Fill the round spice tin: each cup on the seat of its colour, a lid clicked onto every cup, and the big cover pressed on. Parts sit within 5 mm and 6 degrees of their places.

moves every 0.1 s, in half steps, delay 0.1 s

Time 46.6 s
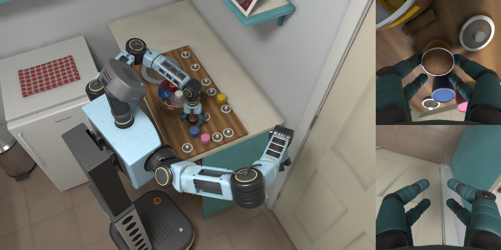C554 R577796414508599507436500577026t519479631i519521631m481521631r481479631e533716349 L492820486499600492600500493042t519528631i519470632m481475631r481526631e429744528

L495430502500498500500t500495500i500507499m500503500r500497500
L482404515500482500500
L468398531500460500500
L457420544500436500500e433460521
L454446551500418500500e430468517
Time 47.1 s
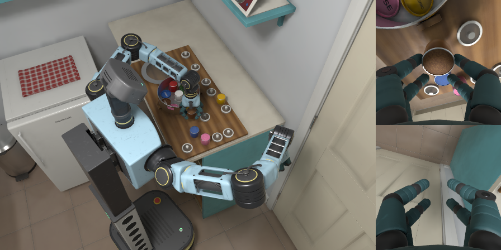C554 R577796413508599507436500577026t519479631i519521631m481521631r481479631e533716349 L490806489501600492600500503042t519528631i519471631m481477631r481523630e424737530

L454470556499406502500
L457484555499400502500
L457492555499400502500
L457496555500400500500
L456498557500400500500
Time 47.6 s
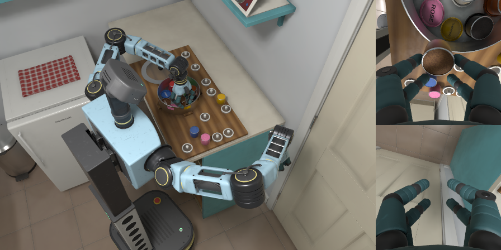C554 R577796414508599507436500577026t519479631i519521631m481521631r481479631e533716349 L481798500506600494574500567042t519528631i519470631m481477631r481523630e408733533

L454500556500398500500
L451504559500398500500
L448508562500400500500e440504495
L441516564499406502500
L440524561499414502500
